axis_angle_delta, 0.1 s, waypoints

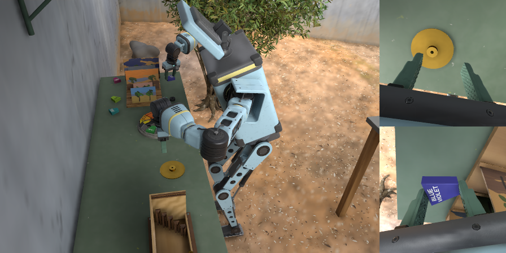R 330 -464 84, 12 -20 -97, 86 51 0, 49. L 405 289 142, 1 0 -100, 3 -100 0, 62. Base. Camera 400 1376 1071, -8 -79 -61, -99 11 -1

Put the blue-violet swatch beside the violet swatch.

right position: 0.5 6.0 0.6; rotation: 0.00 0.00 -1.00 8.2; gripper: 3.8
left position: 0.1 0.0 0.0
base: 0.0 0.0 0.0
